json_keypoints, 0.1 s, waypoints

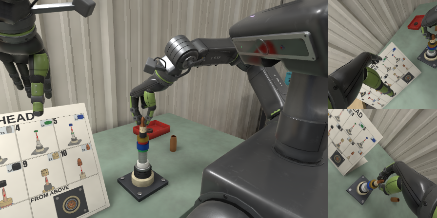R 396 1 221, 0 0 -100, 97 23 0, 4, tips 13 35 124, 25 55 125, 6 55 125, -10 42 56, -22 41 51. L 410 245 318, 2 0 -100, -94 34 -2, 96, tips 15 12 123, 21 -106 124, 4 -106 125, -13 -107 122, -28 -104 102. Base. Camera -25 335 429, 68 -67 -30, -70 -72 3
{"right": {"points": [395.9, 1.1, 340.9, 384.3, -1.4, 220.9, 408.1, 4.2, 221.0], "thumb": [12.9, 35.4, 123.6], "index": [24.6, 55.0, 125.3], "middle": [6.0, 54.6, 125.0], "ring": [-9.7, 41.6, 56.4], "little": [-21.8, 41.5, 51.0]}, "left": {"points": [408.2, 244.9, 438.2, 355.6, 264.5, 317.3, 464.9, 225.6, 319.1], "thumb": [15.0, 12.0, 123.1], "index": [21.1, -105.7, 124.2], "middle": [4.0, -106.2, 125.3], "ring": [-12.6, -106.9, 121.5], "little": [-28.1, -104.4, 102.2]}, "base": [0.0, 0.0, 0.000]}

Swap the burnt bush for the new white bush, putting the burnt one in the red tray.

{"right": {"points": [395.0, 1.3, 340.7, 385.9, 1.0, 220.6, 405.8, 2.5, 220.8], "thumb": [16.9, 55.5, 116.5], "index": [21.6, 45.5, 121.4], "middle": [6.0, 45.7, 120.5], "ring": [-10.3, 42.1, 55.9], "little": [-21.4, 41.3, 51.1]}, "left": {"points": [408.3, 244.3, 437.8, 355.7, 263.7, 316.9, 465.3, 225.7, 318.8]}, "base": [-0.1, 0.4, 0.000]}
